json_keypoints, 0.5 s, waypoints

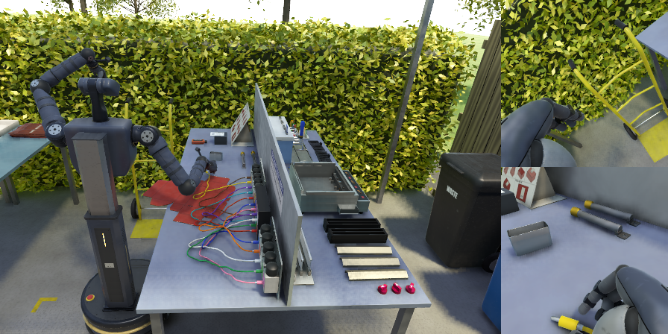R 467 -494 41, 53 31 -79, 50 -87 0, 10, tips 15 29 125, 16 65 126, 6 43 74, -10 40 66, -21 39 59. L 532 142 588, 0 0 -100, -100 0 0, 96, tips 15 12 123, 21 -106 124, 4 -106 125, -13 -107 122, -28 -104 102. Base. Camera -1543 -630 1081, 89 -7 -45, -6 -100 4
{"right": {"points": [402.8, -531.0, 135.3, 459.0, -481.2, 40.6, 474.1, -507.2, 40.6], "thumb": [14.5, 29.0, 124.5], "index": [15.6, 64.8, 125.7], "middle": [6.5, 43.3, 74.4], "ring": [-9.8, 40.2, 66.0], "little": [-21.3, 38.9, 59.4]}, "left": {"points": [531.7, 142.5, 708.3, 473.6, 142.5, 588.4, 589.6, 142.5, 588.3], "thumb": [15.1, 12.0, 123.1], "index": [21.1, -105.7, 124.2], "middle": [4.0, -106.2, 125.3], "ring": [-12.5, -106.9, 121.5], "little": [-28.1, -104.4, 102.2]}, "base": [0.0, 0.0, 0.000]}

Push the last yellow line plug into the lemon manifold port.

{"right": {"points": [402.9, -529.5, 135.7, 459.4, -479.9, 41.0, 474.2, -505.5, 41.0], "thumb": [14.7, 29.0, 124.5], "index": [15.5, 64.6, 125.6], "middle": [6.4, 43.2, 73.7], "ring": [-9.9, 40.2, 65.6], "little": [-20.6, 39.0, 58.6]}, "left": {"points": [531.2, 142.6, 708.5, 473.1, 142.5, 588.6, 589.1, 142.5, 588.5]}, "base": [0.1, 0.0, 0.000]}
